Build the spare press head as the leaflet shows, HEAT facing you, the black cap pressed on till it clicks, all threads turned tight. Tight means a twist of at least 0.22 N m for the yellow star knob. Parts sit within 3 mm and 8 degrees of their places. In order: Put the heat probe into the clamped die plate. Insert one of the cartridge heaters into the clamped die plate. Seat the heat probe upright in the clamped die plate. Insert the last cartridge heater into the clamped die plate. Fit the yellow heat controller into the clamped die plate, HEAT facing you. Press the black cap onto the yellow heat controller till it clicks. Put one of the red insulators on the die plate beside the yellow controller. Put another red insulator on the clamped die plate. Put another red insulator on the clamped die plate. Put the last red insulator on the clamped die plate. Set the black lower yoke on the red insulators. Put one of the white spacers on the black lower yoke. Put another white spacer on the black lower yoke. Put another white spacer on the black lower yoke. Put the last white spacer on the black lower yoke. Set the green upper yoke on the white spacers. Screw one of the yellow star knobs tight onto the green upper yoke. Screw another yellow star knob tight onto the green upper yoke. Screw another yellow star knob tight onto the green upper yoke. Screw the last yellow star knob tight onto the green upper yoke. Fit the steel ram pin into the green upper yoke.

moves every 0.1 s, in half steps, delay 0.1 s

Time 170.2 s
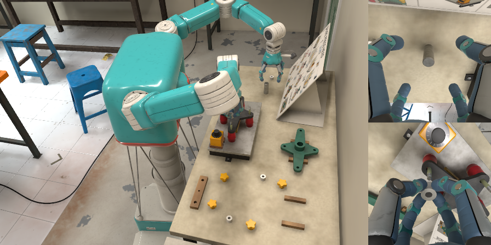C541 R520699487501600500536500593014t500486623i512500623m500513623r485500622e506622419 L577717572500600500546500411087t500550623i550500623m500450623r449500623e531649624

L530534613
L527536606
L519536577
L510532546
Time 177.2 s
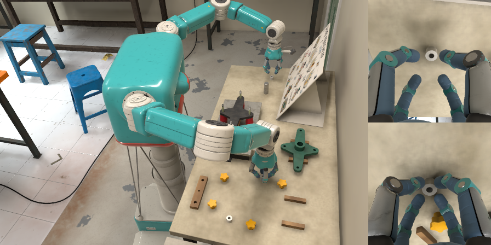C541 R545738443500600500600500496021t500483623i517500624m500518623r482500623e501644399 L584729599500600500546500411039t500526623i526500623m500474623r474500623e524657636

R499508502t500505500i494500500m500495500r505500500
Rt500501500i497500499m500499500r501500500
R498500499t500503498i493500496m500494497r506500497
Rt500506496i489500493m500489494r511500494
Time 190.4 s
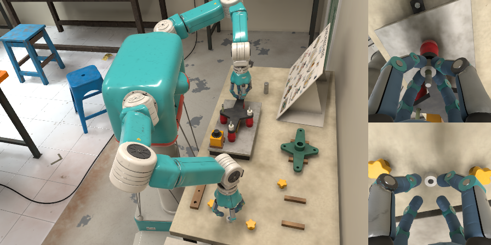C541 R509732402500600500521500402032t500477623i521500623m500522623r478500623e453639377 L536713533500600499599500516013t500512624i514500623m500485623r487500623e536641603

R498528499t500504500i495500500m500495500r505500500
R499522502t500504500i495500500m500495500r505500500e510514497
R500514500t500504500i495500500m500495500r505500500
R498506499t500504500i495500500m500495500r505500500 Lm499514493
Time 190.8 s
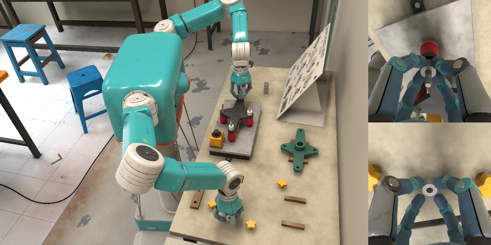C541 R510738402500600500521500402022t500482623i516500623m500517623r482500623e457641377 L536713533500600499599500516013t500512624i514500623m500485623r487500623e536641603

R500500500t500504500i494500500m500495500r505500500 Lm499514493
Rt500501500i498500499m500499499r501500499 Lt500492496i490500495m499512494r511500494
Rt500503499i493500497m500494497r506500497 Lm499512494
Rt500506497i489500494m500489494r511500494 Lm499513494
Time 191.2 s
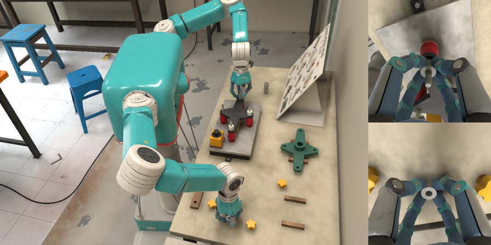C541 R510739401500600500521500402016t500485623i514500624m500514624r485500624e457641377 L536713533500600499599500516014t500512624i514500623m500485623r487500623e536641603

Rt500509495i486500492m500486492r515500492 Lm499513494
Rm500487493r514500493 Lm499513494
Lm499513494
Rt500507496 Lm499513494
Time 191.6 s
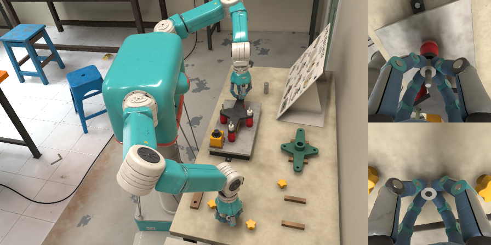C541 R510740401500600500521500402014t500486622i513500623m500513623r486500623e457642377 L536713533500600499599500516014t500512624i514500623m500485623r487500623e536641603

R499496502m500488494 Lt500494497i492500496m499510496r509500496
R498484503500498500500 Lt500498499i497500499m500503499r503500499
R500468510500494500500 Lt500501500i501500500m500499500r499500500
R501452536500484500500 L500496500t500502500i502500500m500498500r498500500
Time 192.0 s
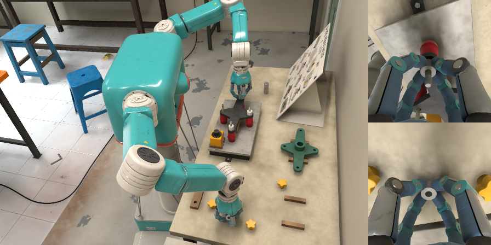C541 R509739402500600500522500402014t500486622i513500623m500513623r486500623e457641377 L536713533500600499599500516014t500512624i515500623m500484624r487500623e536641603

R502444567500474500500 L500494500t500503500i503500500m500497500r497500500
R504442594500468500500 L499492502t500504500i504500500m500496500r496500500
R504444606500466500500 L497488500t500513500i512500500m500489500r489500500
R505446612500464500500 L499470502500498500500i510500500m500491500r489500500e494482501
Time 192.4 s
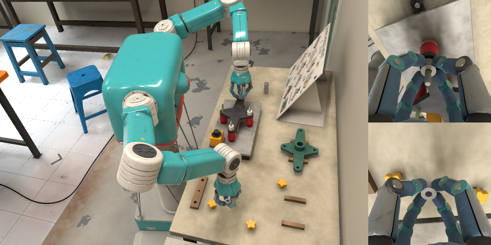C541 R510728414500600500538500407014t500486622i513500623m500513623r486500623e458639378 L536713533500600499599500516020t500515624i517500623m500481624r484500623e536641603

R504450614500464500500 L499450504500494500500t500509499e490470507
R504452616500464500500 L499432524500490500500e480458530
R504454616500464500500 L496428548500486500500
R504456616501464498500e592464565 L496442578500482500500m500500499
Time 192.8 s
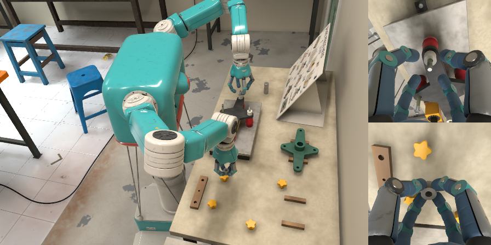C541 R511718439500600499561499421014t500486622i513500623m500513623r486500623e474634384 L536704535500600500598500520040t500527623i527500623m500473624r474500623e534635606

R504458616501464498500e589464575 L495462599500480500500
R504458616500464500500e584466584 L495476612500480500500
R504458616502464501500e575470590 L494484616502480501500
R504458616502464501500 L494484616502480501500
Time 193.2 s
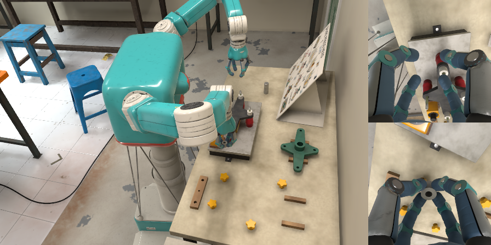C541 R512709464501600499580499440014t500486622i513500623m500513623r486500623e494626400 L536695554501600499594500533041t500527623i527500623m500473623r473500624e524630626

R506460618500464500500 L494484616500480500500
R505462619501464498500 L495484612500480500500
R505466619501464498500e543486606 L496486605502482501500
R506472615500466500500e534490607 L497488580502486501500
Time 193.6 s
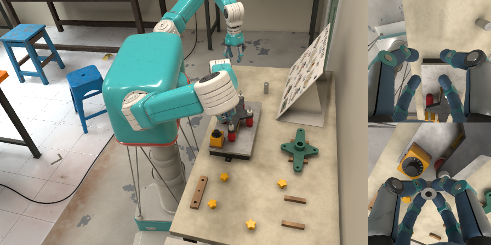C541 R514700493501600500594499466014t500486622i513500623m500513623r486500623e509621427 L535692582500600499587500549041t500527623i527500623m500473623r473500624e503632650

R505480609500468500500e530500603 L496490555502492501500
R503496582503474500500e521508579 L499494527500496500500
R501508551503482500500e514512551
R500508523e508510526 L498498499
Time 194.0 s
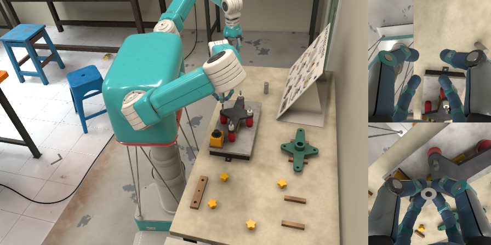C541 R514697512500600500599500486014t500486622i513500623m500513623r486500623e514621442 L535690592500600499585500553041t500527623i527500623m500473623r473500624e496633654

Re504506508
hold
hold
hold
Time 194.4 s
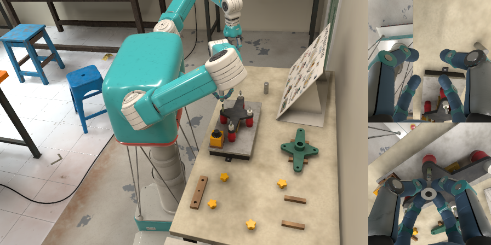C541 R515698515500600500599500489014t500486622i513500623m500513623r486500623e515622445 L535690592500600499584500554041t500527623i527500623m500473623r473500624e496633654

hold
R500508500503500502500
R501518498506500505500
R500520497506500505500
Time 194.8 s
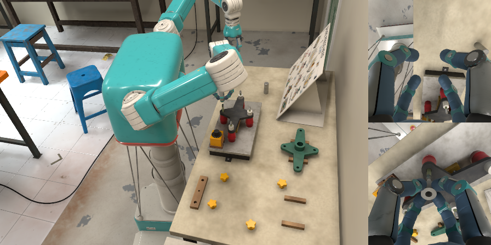C541 R515700515499600502599501489014t500486622i513500623m500513623r486500623e515623445 L535690592500600500584500554041t500527623i527500623m500473623r473500623e496633654

R498516499
R497512500502498501500
R499510502m499489494r513499493
R500510500
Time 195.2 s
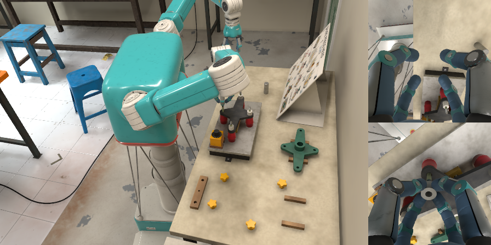C541 R515704515497600504599503490014t500486622i513500623m500513623r486500623e516627443 L535690592500600500584500554041t500527623i527500623m500473623r473500623e496633654

R498508499
R498504499
R498502499
hold
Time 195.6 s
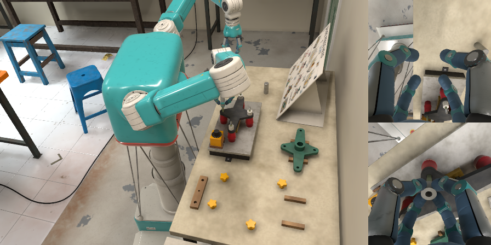C541 R515706515497600504599503490014t500486622i513500623m500513623r486500623e517628443 L535690592500600500584500553041t500527623i527500623m500473623r473500623e496633654

hold
R500498500
hold
Ri486499493m499489495r513499494
hold
R498504499
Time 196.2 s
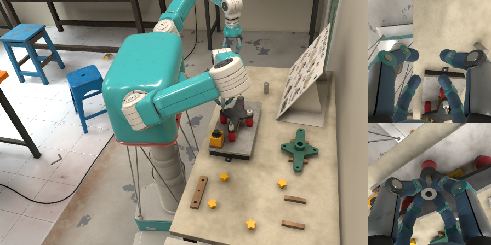C541 R515706515497600504599503490014t500486622i513500623m500513622r486500623e517628443 L535690592500600500584500553041t500527623i527500623m500473623r473500623e496633654

R498514499
R497524500497502498500
R496532502492502494500
R498530503492500494500
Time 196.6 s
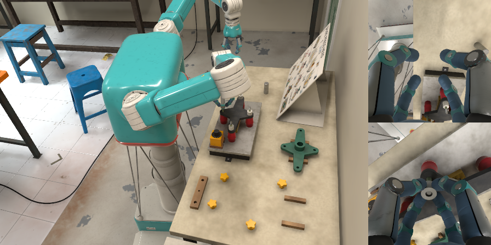C541 R515709515498600503599503489014t500486622i513500623m500513623r486500623e518629444 L535690592500600500584500553041t500527623i527500623m500473623r473500623e496633654

R498520503
R497510500i486499492m499489494r513499493
hold
hold
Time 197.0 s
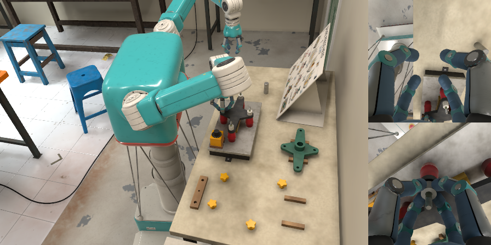C541 R515714515500600500599500489014t500486622i513500623m500513623r486500623e519631448 L535690592500600500584500553041t500527623i527500623m500473623r473500623e496633654

R498498499t500506497i490499494m499492496r510499495
Rt500502499i496500499m500497499r503500499
R498496499t500499500i501500500m500501500r499500500
Rt500498500i502500500m500502500r498500500
R500494500t500497500i503500500m500503500r497500500
R499488502t500496500i504500500m500504500r496500500
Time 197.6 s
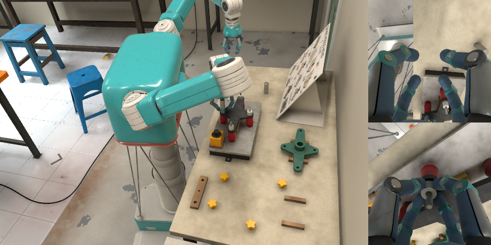C541 R515714515500600500599500489018t500484622i515500623m500515623r484500623e519631448 L535690592500600500584500553041t500527623i527500623m500473623r473500623e496633654

R499470502500508500500t500488500i514500500m500513500r488500500e491478498
R503454500500520500500t500483501i519500500m500518500r483500500
R516438495500540500500t500486501i516500500
R533432487500560500500
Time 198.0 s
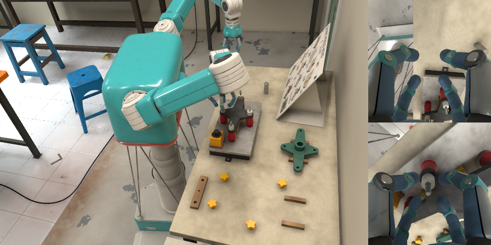C541 R515707515500600500598500479044t500470623i528500623m500527623r472500623e517627447 L535690592500600500584500553041t500527623i527500623m500473623r473500623e496633654

R556446480500568500500m500505500
R575468474500570500500
R585492471500572500500e497498488
R586510470498572499500
